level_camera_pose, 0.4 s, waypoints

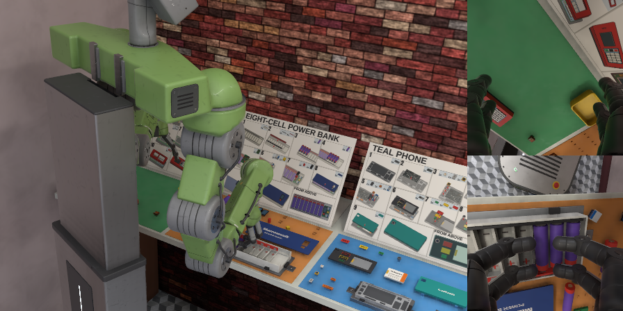R 46 1000 1435, -18 98 10, -84 -21 50, 17, tips 18 -17 130, 18 16 130, -18 17 130, -18 -17 130. L -244 919 1811, 0 100 -1, 96 0 29, 126, tips 18 74 147, 18 -74 147, -18 -74 147, -18 74 147. Base. Camera 1029, 2 45 90, 100 -4 0
R512750609482598510416479550017t500500500i500500500m500500500r500500500 L439730703500600499596500529126t500500500i500500500m500500500r500500500 B500500500

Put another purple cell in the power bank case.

R501745622490599506414488550020t500498500i500502500m500503501r500498500
